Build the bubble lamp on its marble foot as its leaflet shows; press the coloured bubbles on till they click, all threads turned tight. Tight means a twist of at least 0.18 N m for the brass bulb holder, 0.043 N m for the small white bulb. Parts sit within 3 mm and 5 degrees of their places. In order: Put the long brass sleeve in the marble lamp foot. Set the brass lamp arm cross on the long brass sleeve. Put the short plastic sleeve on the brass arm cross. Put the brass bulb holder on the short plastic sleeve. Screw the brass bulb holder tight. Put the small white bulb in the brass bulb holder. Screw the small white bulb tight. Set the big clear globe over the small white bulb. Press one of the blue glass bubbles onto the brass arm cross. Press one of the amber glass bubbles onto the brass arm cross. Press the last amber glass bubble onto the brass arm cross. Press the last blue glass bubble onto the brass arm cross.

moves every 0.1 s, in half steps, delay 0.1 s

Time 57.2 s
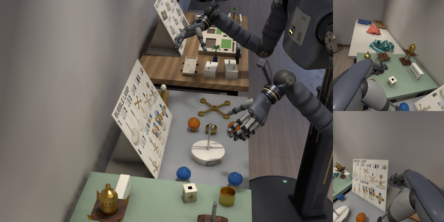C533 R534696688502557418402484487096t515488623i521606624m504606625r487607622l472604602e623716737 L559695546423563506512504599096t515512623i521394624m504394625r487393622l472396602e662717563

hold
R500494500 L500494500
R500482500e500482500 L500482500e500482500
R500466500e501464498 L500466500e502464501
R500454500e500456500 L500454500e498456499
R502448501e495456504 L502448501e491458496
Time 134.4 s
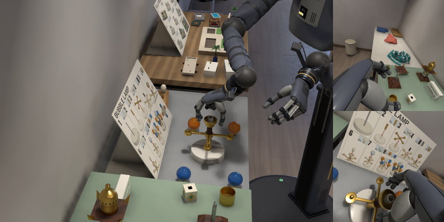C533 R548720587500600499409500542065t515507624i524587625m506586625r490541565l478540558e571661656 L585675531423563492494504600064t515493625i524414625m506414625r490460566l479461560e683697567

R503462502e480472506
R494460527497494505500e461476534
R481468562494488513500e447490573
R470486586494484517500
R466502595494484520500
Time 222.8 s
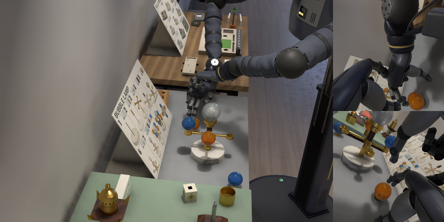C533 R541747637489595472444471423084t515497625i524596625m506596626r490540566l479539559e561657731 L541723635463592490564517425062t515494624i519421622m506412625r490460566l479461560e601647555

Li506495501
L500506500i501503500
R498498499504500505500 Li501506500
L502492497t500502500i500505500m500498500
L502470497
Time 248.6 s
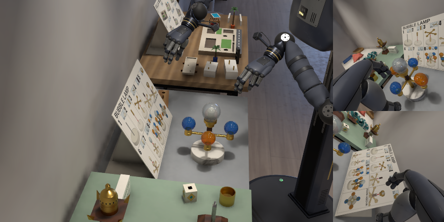C533 R514694657468594488452473417066t515506624i524587626m506587626r490540566l479539559e564620752 L578697606467594489564530570067t515494624i524413626m506413625r490460566l479461560e647695566

hold
L502500501
hold
hold
hold
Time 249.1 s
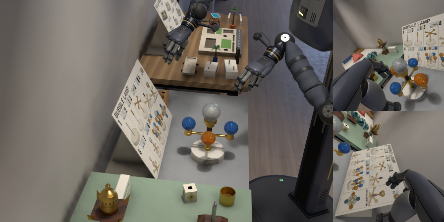C533 R514694657468594488452473417066t515506624i524587626m506587626r490540566l479539559e564620752 L578697605467594489564531570067t515494624i524413626m506413625r490460566l479461560e647695566

hold
hold
hold
hold
hold
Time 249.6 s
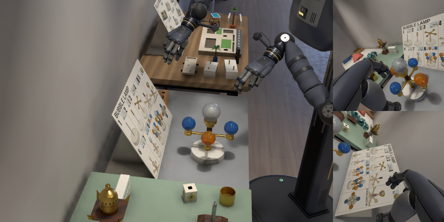C533 R514695657468594488452473417066t515506624i524587626m506587626r490540566l479539559e564620752 L578697605467594489564531570067t515494624i524413626m506413625r490460566l479461560e647695566

hold
hold
hold
hold
hold
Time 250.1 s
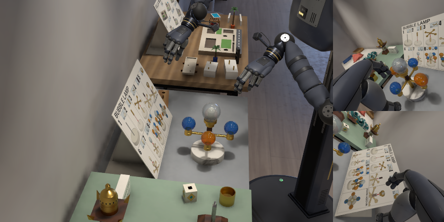C533 R514695657468594488452473417066t515506624i524587626m506587626r490540566l479539559e564620752 L578697605467594489564531570067t515494624i524413626m506413625r490460566l479461560e647695566

done
